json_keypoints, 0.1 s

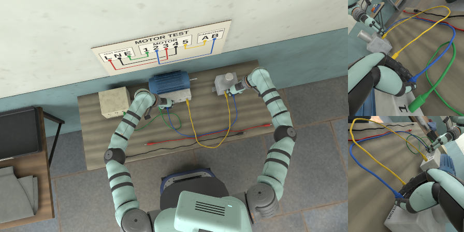R 548 -305 67, 4 0 -100, -4 100 0, 6, tips 15 30 104, 18 49 105, 4 48 106. L 546 37 67, -2 1 -100, 2 100 1, 6, tips 14 -31 104, 17 -50 106, 4 -50 105. Base. Camera 196 33 1485, 21 -1 -98, -20 -98 -3
{"right": {"points": [543.3, -305.0, 187.1, 548.1, -318.1, 67.2, 547.1, -292.2, 67.2], "thumb": [15.3, 29.7, 104.0], "index": [17.8, 48.6, 105.4], "middle": [4.2, 47.8, 105.8]}, "left": {"points": [547.4, 36.7, 186.8, 545.9, 50.5, 66.8, 545.3, 24.4, 66.7], "thumb": [14.4, -30.9, 104.2], "index": [16.8, -49.5, 105.6], "middle": [4.0, -49.6, 105.0]}, "base": [0.0, 0.0, 0.000]}

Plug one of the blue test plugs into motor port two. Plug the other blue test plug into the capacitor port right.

{"right": {"points": [546.9, -305.6, 186.2, 551.7, -315.9, 66.3, 550.9, -295.9, 66.3], "thumb": [13.6, 41.7, 99.5], "index": [17.4, 41.0, 102.4], "middle": [4.1, 40.8, 102.8]}, "left": {"points": [551.5, 37.3, 186.0, 550.0, 48.1, 66.1, 549.6, 28.1, 65.9], "thumb": [12.8, -42.9, 99.7], "index": [16.7, -40.2, 102.2], "middle": [4.0, -45.0, 103.1]}, "base": [0.3, 0.0, 0.000]}
